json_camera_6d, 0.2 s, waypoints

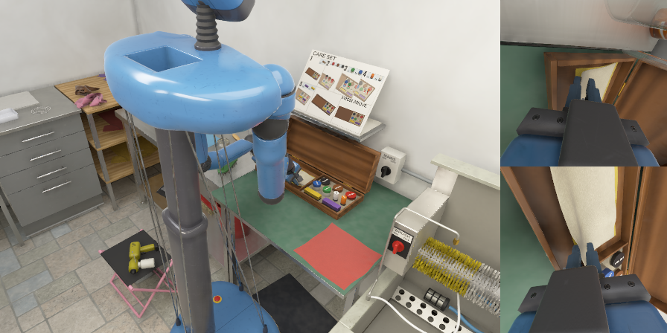R 234 72 1785, 43 48 77, 62 -77 14, 14. L 100 -11 1908, 42 48 77, 62 -77 14, 14. Base. Camera 1949, 0 -83 -56
{"right": {"position": [0.234, 0.072, 1.785], "rotation": [-0.662, -0.413, 0.625, 0.617, -0.774, 0.142], "gripper": 0.014}, "left": {"position": [0.100, -0.011, 1.908], "rotation": [-0.663, -0.416, 0.623, 0.619, -0.772, 0.143], "gripper": 0.014}, "base": [0.000, 0.000, 0.000]}

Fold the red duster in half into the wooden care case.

{"right": {"position": [0.228, 0.068, 1.777], "rotation": [-0.662, -0.413, 0.626, 0.617, -0.774, 0.142], "gripper": 0.014}, "left": {"position": [0.094, -0.014, 1.900], "rotation": [-0.663, -0.416, 0.622, 0.619, -0.772, 0.142], "gripper": 0.014}, "base": [0.000, 0.000, 0.000]}
